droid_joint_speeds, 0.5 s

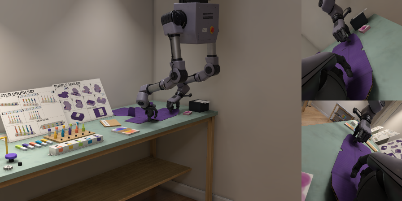R joints -10 1 82 52 -74 -100, 279 -133 9, 2 19 -98, 9 98 19, 25, tips 15 19 108, 23 74 109, 5 43 74, -11 40 66, -27 38 60. L joints -17 2 88 54 -66 -95, 256 137 8, 5 -19 -98, -27 94 -19, 26, tips 15 -19 108, 23 -75 110, 5 -44 75, -11 -40 66, -27 -38 60. Torso joints 751. Base. Camera -1495 2268 693, 63 -76 -19, -77 -64 0

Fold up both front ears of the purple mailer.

[-0.06, -0.04, 0.23, 0.08, -0.18, 0.06, 0.74, 0.000, 0.000, 0.000, 0.000, 0.000, 0.000, 0.000, 0.000, 0.000, 0.000, 0.000, 0.000, 0.000, 0.000, 0.000, -0.06, -0.04, 0.22, 0.06, -0.16, 0.05, 0.74, 0.000, 0.000, 0.000, 0.000, 0.000, 0.000, 0.000, 0.000, 0.000, 0.000, 0.000, 0.000, 0.000, 0.000, 0.000, 0.000, 0.000, 0.000, 0.000]
